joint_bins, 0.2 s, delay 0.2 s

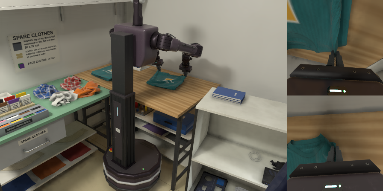R joints 72 23 -93 64 -51 -18 120, 647 -94 858, 37 13 -92, 11 -99 -9, 4. L joints 16 2 -4 85 -14 -78 29, 607 186 858, 38 -2 -93, -17 98 -10, 4. Torso joints 789. Base. Camera -1253 -1132 1661, 70 57 -43, 64 -77 2

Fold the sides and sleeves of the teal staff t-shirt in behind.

137 130 127 141 114 125 137 15 126 132 122 143 129 115 130 0 128 128 128 128
